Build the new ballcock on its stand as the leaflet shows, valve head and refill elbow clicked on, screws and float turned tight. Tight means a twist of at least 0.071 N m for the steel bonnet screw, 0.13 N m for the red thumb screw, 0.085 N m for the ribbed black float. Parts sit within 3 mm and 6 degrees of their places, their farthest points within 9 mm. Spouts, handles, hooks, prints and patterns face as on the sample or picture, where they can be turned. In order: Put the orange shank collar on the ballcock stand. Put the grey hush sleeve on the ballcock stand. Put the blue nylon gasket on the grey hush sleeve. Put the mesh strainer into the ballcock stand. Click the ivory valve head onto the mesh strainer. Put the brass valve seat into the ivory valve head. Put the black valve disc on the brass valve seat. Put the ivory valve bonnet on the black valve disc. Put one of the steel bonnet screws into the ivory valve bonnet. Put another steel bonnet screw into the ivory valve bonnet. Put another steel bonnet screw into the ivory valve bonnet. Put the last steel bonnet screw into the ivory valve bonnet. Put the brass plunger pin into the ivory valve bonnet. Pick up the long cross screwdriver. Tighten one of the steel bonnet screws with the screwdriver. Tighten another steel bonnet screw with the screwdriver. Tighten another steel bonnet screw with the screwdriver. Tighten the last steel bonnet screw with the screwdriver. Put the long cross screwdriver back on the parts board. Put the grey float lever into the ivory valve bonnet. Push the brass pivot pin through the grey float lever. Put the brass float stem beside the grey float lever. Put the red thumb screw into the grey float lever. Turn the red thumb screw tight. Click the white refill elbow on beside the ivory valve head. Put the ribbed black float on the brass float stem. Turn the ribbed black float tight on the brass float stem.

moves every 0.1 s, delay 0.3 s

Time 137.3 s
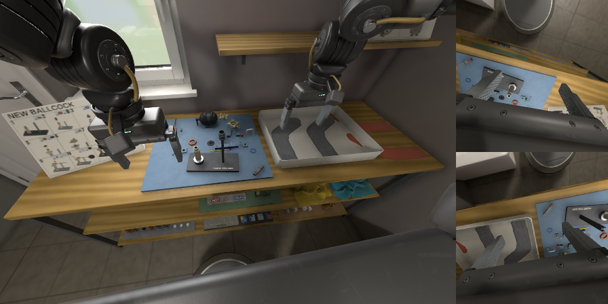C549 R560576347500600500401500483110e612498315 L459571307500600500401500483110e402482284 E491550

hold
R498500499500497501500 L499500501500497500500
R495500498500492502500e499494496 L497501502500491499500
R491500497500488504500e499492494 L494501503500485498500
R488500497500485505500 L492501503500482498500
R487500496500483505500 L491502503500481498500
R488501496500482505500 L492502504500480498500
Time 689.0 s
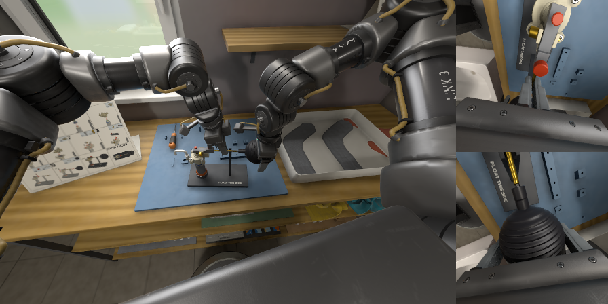C549 R531608341500599517501483599096e583513342 L500600340526597500501500600005e428526311 E484550

R499493487e496489495
R499519493
R500533503
R500525511
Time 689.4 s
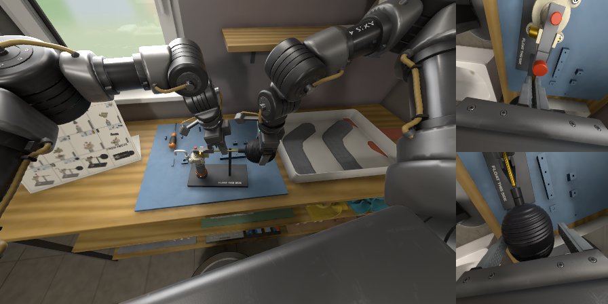C549 R531599340500598518501482598096e585506339 L500600340526597500500500600005e428526312 E484550

R501506513
R500481506
R500466496
R499473489
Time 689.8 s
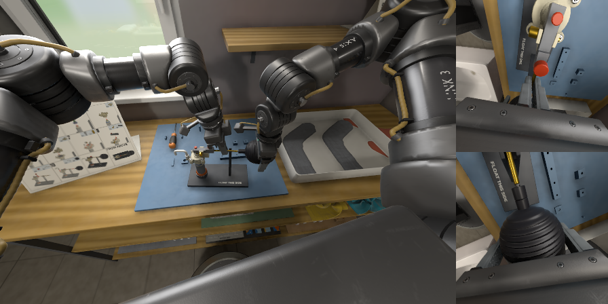C549 R531608342500599517501483599096e584513342 L500600340526597500501500600005e428526311 E484550

R499492488
R500518495e492508506
R500534504
R501527509
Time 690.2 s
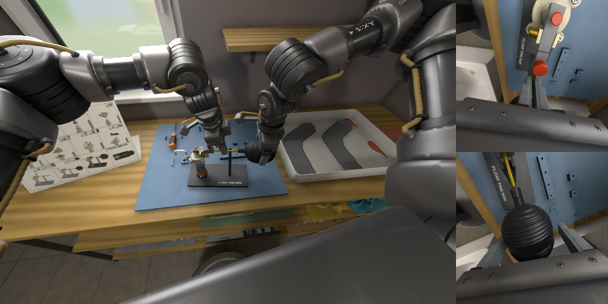C549 R531599341500598518501482598096e586507339 L500600340526597500500500600005e428526312 E484550

R500506510
R500480504
R500468496
R499485495
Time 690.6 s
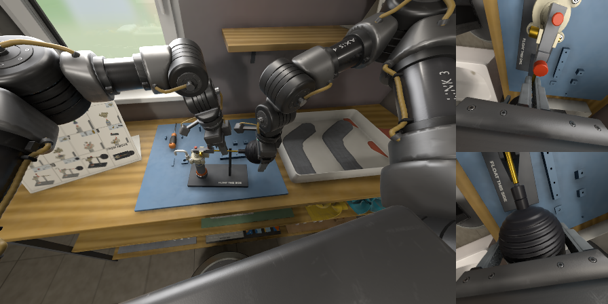C549 R531609341500599517501483599096e584513342 L500600340526597500501500600005e428526311 E484550

R499512498
R499518501
R500508501
hold
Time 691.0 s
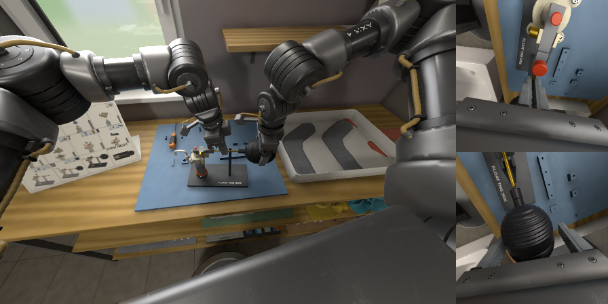C549 R531602342500598518501482598096e585510341 L500600340526597500501500600005e428526312 E484550

R500499498
hold
hold
hold
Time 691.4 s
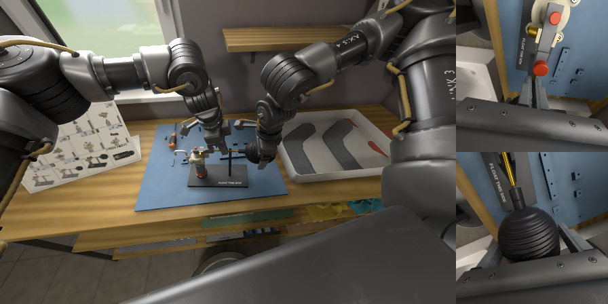C549 R531606341500598517501483598096e584511341 L500600340526597500501500600005e428526311 E484550

R499500501
hold
hold
hold
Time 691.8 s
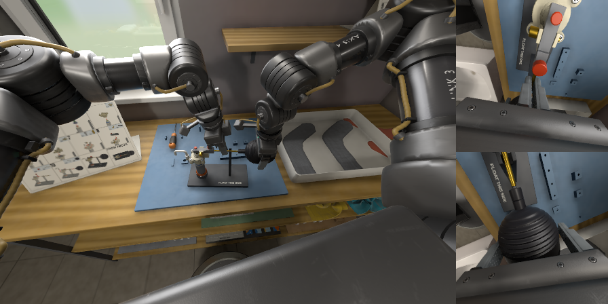C549 R531605341500598517501483598096e584511341 L500600340526597500501500600005e428526311 E484550

R500500500500500500496
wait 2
R500500500500500500496
hold
R500500500500500500496
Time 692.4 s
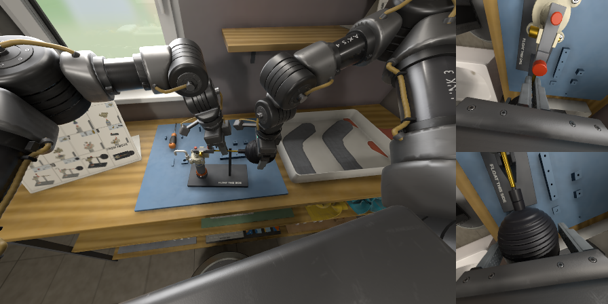C549 R531605342500598517501483598092e584511342 L500600340526597500501500600005e428526312 E484550

hold
R500499500500500500496
hold
R500500500500500500496
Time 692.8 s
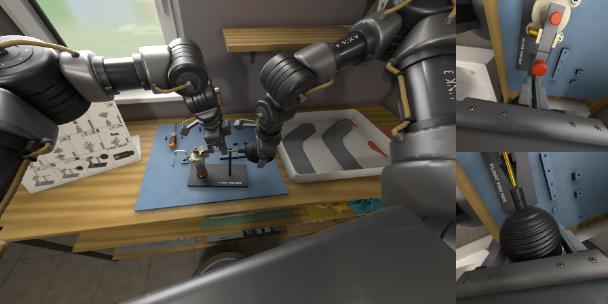C549 R531606341500598517501483598085e584511342 L500600340526597500500500600005e428526312 E484550

hold
hold
R500500499495500500500
R500500498491500500500
R500500498493500500500
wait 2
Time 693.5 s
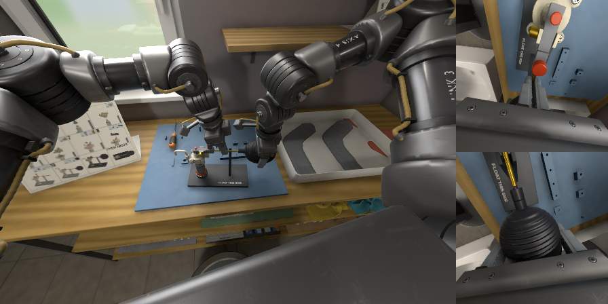C549 R531606341500599511501489599084e586512342 L500600340526597500500500600005e428526312 E484550

R499500499495500500500
R499500498491500500500e503500499
R500500498493500500500
hold
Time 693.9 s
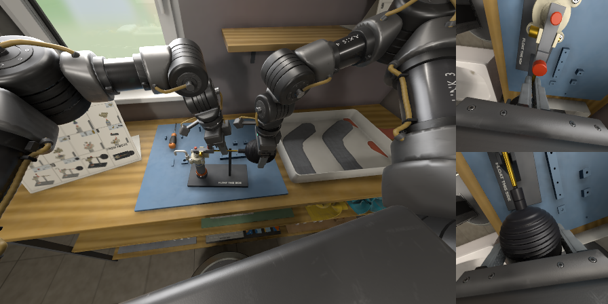C549 R531606341500600508501492600084e586513342 L500600340526597500500500600005e428526312 E484550

hold
R500499500500500500511
hold
hold
hold
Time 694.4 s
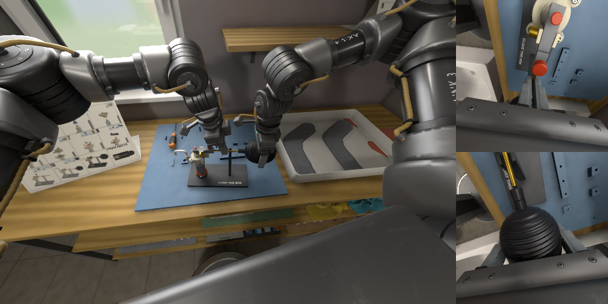C549 R531606340500600500501500600084e587513341 L500600340526597500500500600005e428526311 E484550

hold
hold
R500499500501500500500
R500493500505500500500
R500485500510500500500
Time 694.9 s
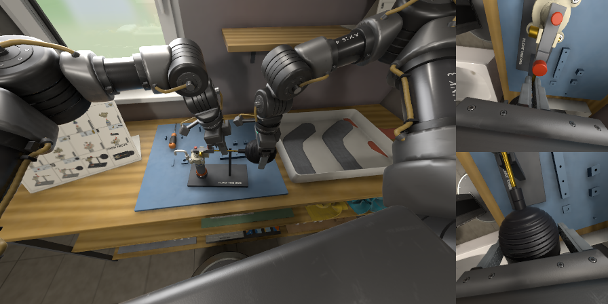C549 R531605340500600500501500600095e587513341 L500600340526597500501500600005e428526312 E484550

R501482499512500500500
R501484499511500500500
R500492497
R500502495
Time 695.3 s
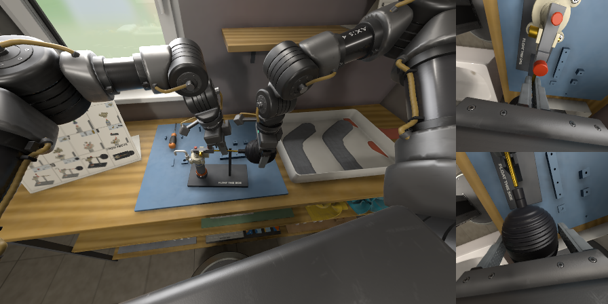C549 R531601340500599512501488599095e587508339 L500600340526597500501500600005e428526312 E484550

R500520499
R500534505
R501526511
R501506513
